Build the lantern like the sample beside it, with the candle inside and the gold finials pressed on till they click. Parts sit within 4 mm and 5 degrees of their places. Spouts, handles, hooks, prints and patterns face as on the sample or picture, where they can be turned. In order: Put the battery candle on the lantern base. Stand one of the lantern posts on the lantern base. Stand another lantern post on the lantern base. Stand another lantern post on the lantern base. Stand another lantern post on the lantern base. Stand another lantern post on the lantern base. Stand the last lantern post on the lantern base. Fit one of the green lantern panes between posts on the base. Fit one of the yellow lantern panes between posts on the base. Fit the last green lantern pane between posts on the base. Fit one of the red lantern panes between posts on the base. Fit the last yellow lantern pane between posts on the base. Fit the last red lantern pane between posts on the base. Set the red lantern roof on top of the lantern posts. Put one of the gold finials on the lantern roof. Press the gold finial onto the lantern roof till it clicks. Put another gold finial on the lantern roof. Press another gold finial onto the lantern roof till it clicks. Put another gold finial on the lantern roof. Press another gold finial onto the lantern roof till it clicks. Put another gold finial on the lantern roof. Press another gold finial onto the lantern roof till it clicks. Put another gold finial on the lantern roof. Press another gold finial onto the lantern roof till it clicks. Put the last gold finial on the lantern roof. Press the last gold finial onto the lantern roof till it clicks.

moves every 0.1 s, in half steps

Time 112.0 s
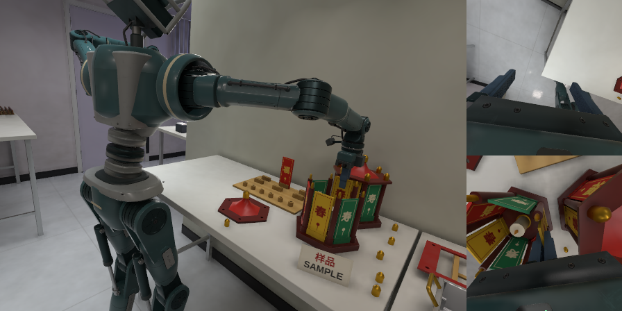C516 R602579447499600499569501573003e547506400 L394526580500600500582500443110e330471538

R500530500
R500526500
R500520500
R500512500
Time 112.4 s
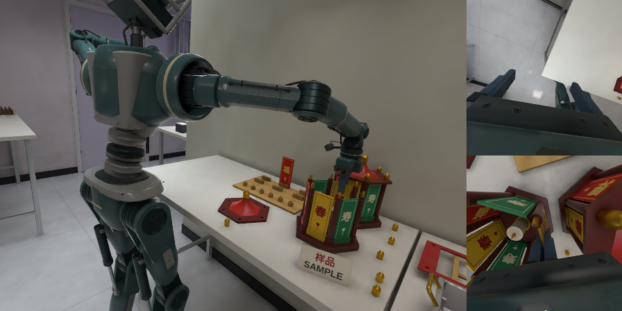C516 R602584447499600499569501573003e547507401 L394526580500600500582500443110e330471538

hold
hold
hold
R500508500500500500512
hold
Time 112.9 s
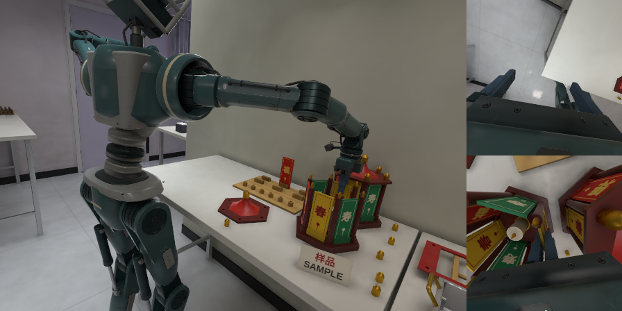C516 R602584447499600499569502573010e547507402 L394526580500600500582500443110e330471538

R500506500
hold
hold
hold
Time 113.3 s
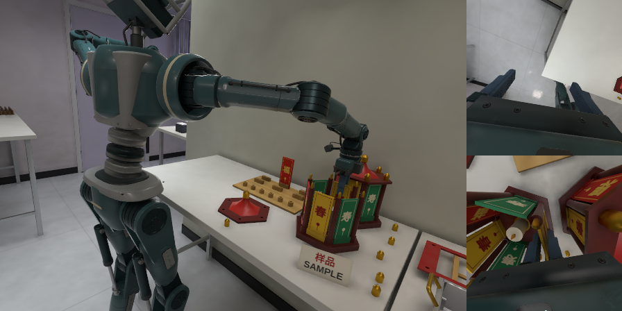C516 R602585447499600499569501573015e547507401 L394526580500600500582500443110e330471538

hold
hold
hold
hold
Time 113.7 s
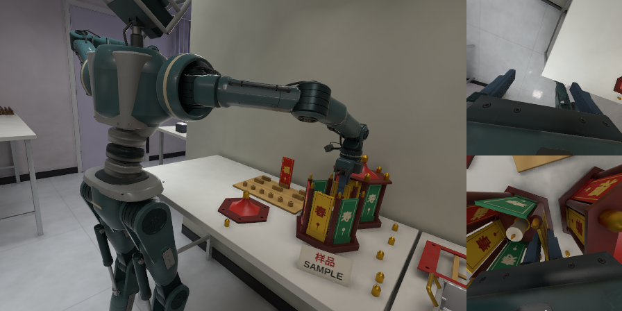C516 R602585447499600499569501573015e547507401 L394526580500600500582500443110e330471538

hold
R500480500500500500511
R500456500e497484491
R499430502e495478487 Le500494500
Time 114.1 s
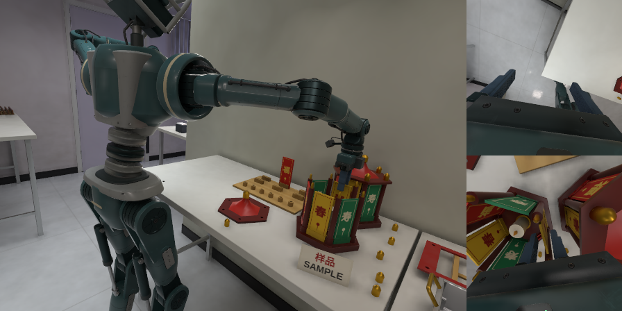C516 R602578447499600499569501573026e547506400 L394526580500600500582500443110e330471539

R496418509
R484422542
R470434581
R459452610
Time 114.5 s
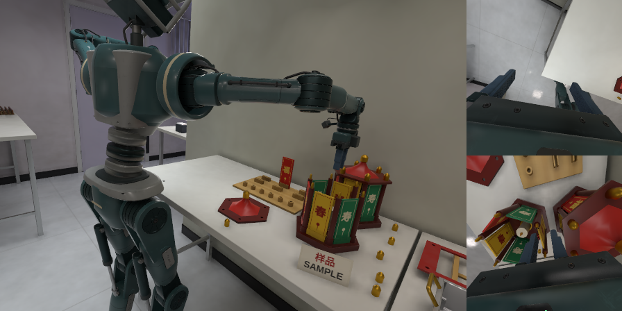C516 R597563458499600499569501573026e547502402 L394526580500600500582500443110e330470538

R455468620500500500500
R455486624e513482577
R455502624e512482590
R455510627
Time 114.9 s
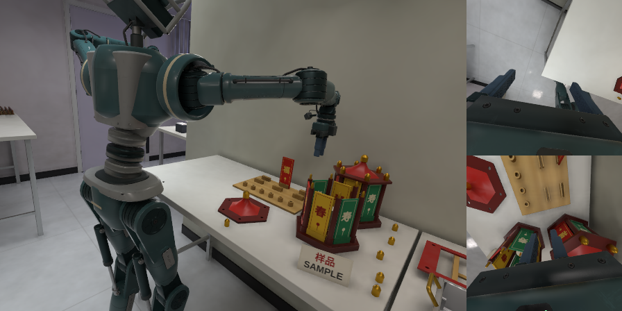C516 R588561484499600499569501573026e550498418 L394526580500600500582500443110e330471538

R455516627
R455520627
R455522624503498499500
R456524622
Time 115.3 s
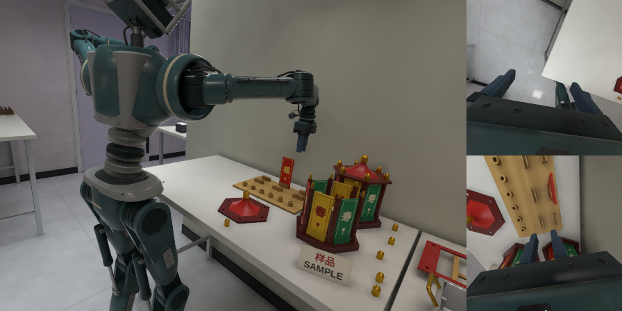C516 R577565510499600500568501573026e548499440 L394526580500600500582500443110e330471538

R459528615501500498500
R469532588
R480536554
R492530526
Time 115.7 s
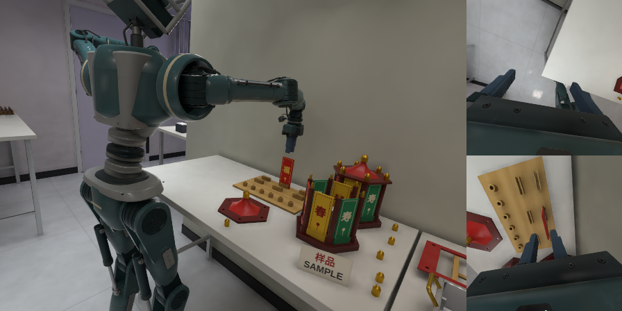C516 R571572527500600499568501573026e542503458 L394526580500600500582500443110e330471538

R499520509
R502508501
hold
hold
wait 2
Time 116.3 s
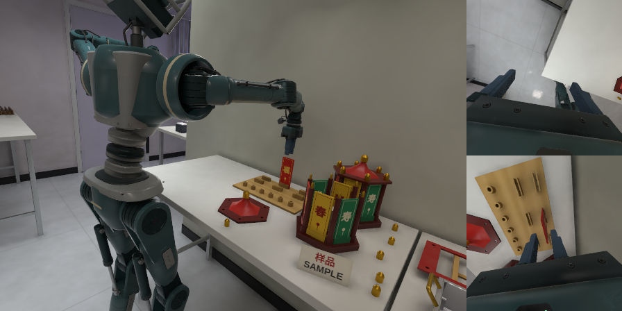C516 R571574527500600500568500573026e542505459 L394526580500600500582500443110e330471538

R502518497
R503536495
R505552496
R504556498500500500474
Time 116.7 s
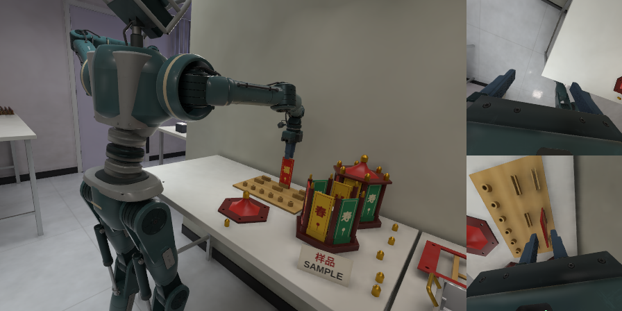C516 R572580526500600500568500573026e541508460 L394526580500600500582500443110e330471538

R501546498
R500528500
R500512500
R500504500
